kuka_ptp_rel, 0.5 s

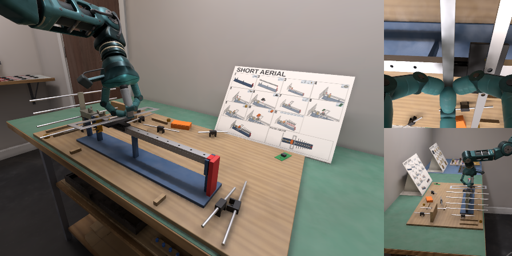R joints -15 45 41 -34 -107 -48, 586 59 135, 13 -6 -99, 47 88 1, 4, tips 0 -14 137, 14 8 137, 1 0 131. Torso joints 797. Base. Camera 266 -361 315, 78 50 -38, 56 -83 5

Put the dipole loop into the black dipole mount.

PTP_REL {A1 0.26, A2 -0.48, A3 0.40, A4 0.79, A5 0.32, A6 0.60}
GRIP(0.0)
